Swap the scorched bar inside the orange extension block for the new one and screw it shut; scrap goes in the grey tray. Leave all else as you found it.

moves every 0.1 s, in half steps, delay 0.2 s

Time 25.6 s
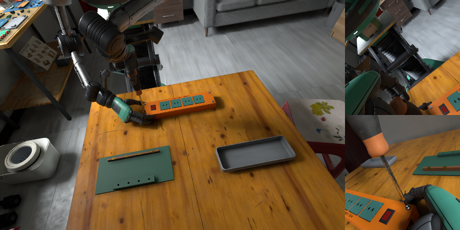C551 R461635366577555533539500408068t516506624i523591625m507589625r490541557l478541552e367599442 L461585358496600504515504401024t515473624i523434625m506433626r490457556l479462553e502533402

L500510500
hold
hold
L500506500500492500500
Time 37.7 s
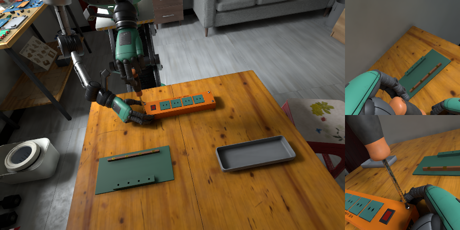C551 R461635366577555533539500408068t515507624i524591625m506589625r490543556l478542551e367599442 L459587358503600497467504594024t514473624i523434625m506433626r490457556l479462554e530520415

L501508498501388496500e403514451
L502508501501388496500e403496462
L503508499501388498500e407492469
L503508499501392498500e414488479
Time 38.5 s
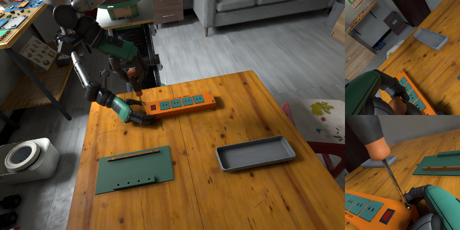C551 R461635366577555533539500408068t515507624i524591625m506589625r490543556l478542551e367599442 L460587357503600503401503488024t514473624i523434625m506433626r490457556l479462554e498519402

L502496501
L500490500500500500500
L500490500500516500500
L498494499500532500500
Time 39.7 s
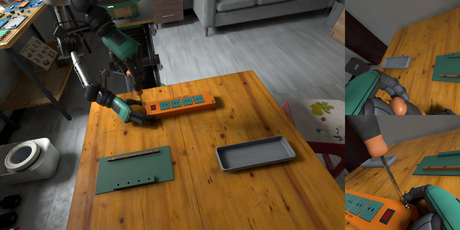C551 R461635366577555533539500408068t515507624i524591625m506589625r490543556l478542551e367599442 L459585358505600499442504581024t514473624i523434625m506433626r490457556l479462554e515510408

L500500504501616503500e595498559
L500500504501614503500
L501498503499606502500e569502560
L504498501499598504500
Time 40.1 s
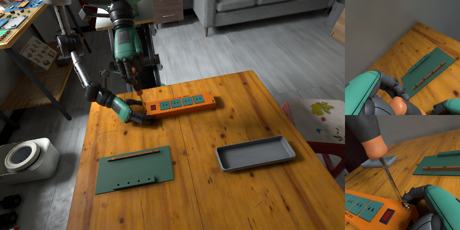C551 R461635366577555533539500408068t515507624i524591625m506589625r490543556l478542551e367599442 L459586359504600497510503600024t514473624i523434625m506433626r490457556l479462554e533509420

L504498500500584504500
L503498497500572504500
L501498496501566503500
L503498497501564503500e514544501
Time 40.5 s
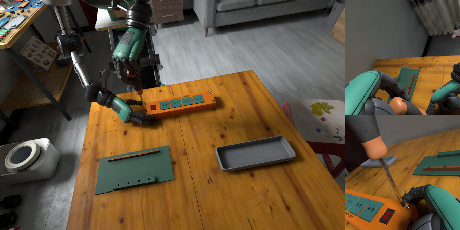C551 R461635366577555533539500408068t515507624i524591625m506589625r490543556l478542551e367599442 L460586359501600495570503571024t514473624i523434625m506433626r490457556l479462554e540509426

L503498497501568503500
Ri499483500m500483497 L504500500499572502500
L503500499499578502500
L503500499501594503500
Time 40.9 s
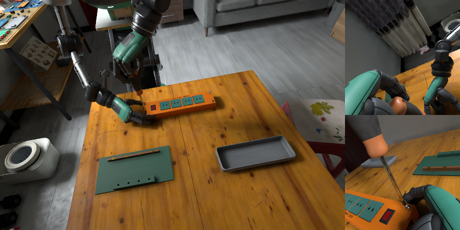C551 R461635366577555533539500408068t515507624i524591625m506589625r490543556l478542551e367599442 L460585359498600495595503531024t514473624i523434625m506433626r490457556l479462554e542519425

L501498498501608503500e444540446
L501498498501616503500
L501498498500618500500e401516429
L501500498500616500500
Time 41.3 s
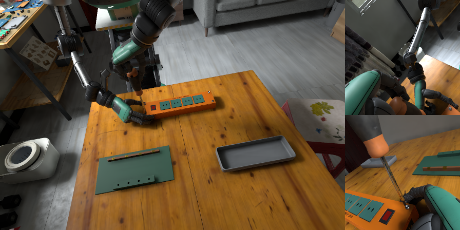C551 R461635366577555533539500408068t515506624i523591625m507589625r490543556l478542551e367599442 L461585359494600499591504458024t514473624i523434625m506433626r490457556l479462554e532528416

L499498497500610500500e388502445
L499498497501594498500
L501498498499578497500
L501500498499560497500
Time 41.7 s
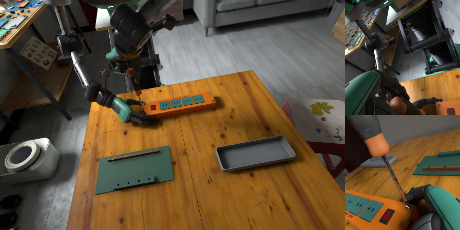C551 R461635366577555533539500408068t515506624i523591625m507589625r490543556l478542551e367599442 L461585358494600503541505409024t514473624i523434625m506433626r490457556l479462554e512530405

L501500498499544497500
L501500498500524496500
hold
L502498501
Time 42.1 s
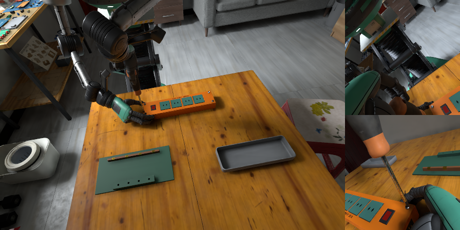C551 R461635366577555533539500408068t515506624i524591625m507589625r490543556l478542551e367599442 L461585358495600504516504401024t514473624i523434625m506433626r490457556l479462554e502530402

hold
hold
hold
L500500500
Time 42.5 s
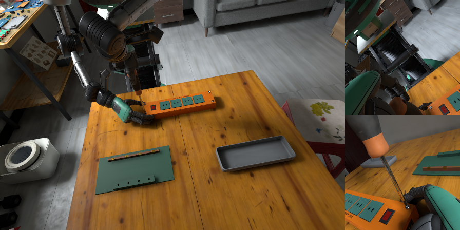C551 R461635366577555533539500408068t515506624i523591625m507589625r490543556l478542551e367599442 L461585358496600503515504401024t514473624i523434625m506433626r490457556l479462554e502530402

L500502500
L500506500
L502508501
L502508501e499498497
L500506500
hold
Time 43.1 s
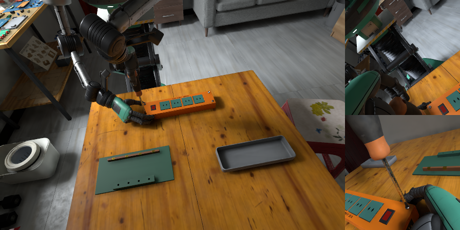C551 R461635366577555533539500408068t515506624i523591625m507589625r490543556l478542551e367599442 L461586358496600504515504401024t514473624i523434625m506433626r490457556l479462554e502530402

L500504500
hold
L502504501500498500500
L500504500500490500500
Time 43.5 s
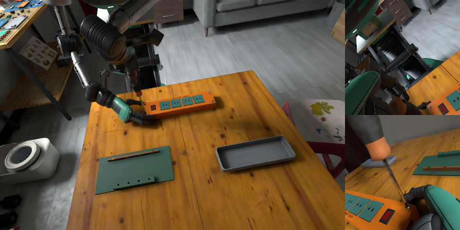C551 R461635366577555533539500408068t515506624i523591625m507589625r490543556l478542551e367599442 L461587358496600503515504401024t514473624i523434625m506433626r490457556l479462554e502530402

L499504502500480500500
L501504503500466500500
L501504503501452498500
L501504503500434500500e567502522
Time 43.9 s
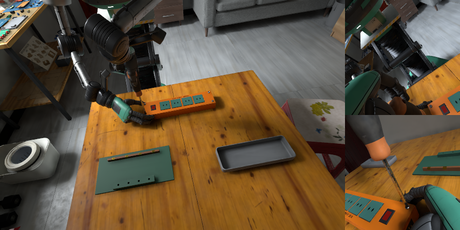C551 R461635366577555533539500408068t515507624i523591625m507589625r490543556l478542551e367599442 L461587358496600503528504404024t514473624i523434625m506433626r490457556l479462554e506530403

L500506504500420500500
L500506504500404500500e597496543
L499506504500394500500
L499506504500388500500e600488563
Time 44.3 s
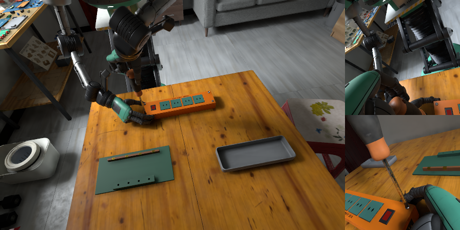C551 R461635366577555533539500408068t515507624i523591625m507589625r490543556l478542551e367599442 L461587359496600500573503431024t514473624i523434625m506433626r490457556l479462554e521530409

L499506504500388500500
L499506504500388500500e574470564
L497506503500390500500e552448553
L497506501499406502500e528436537
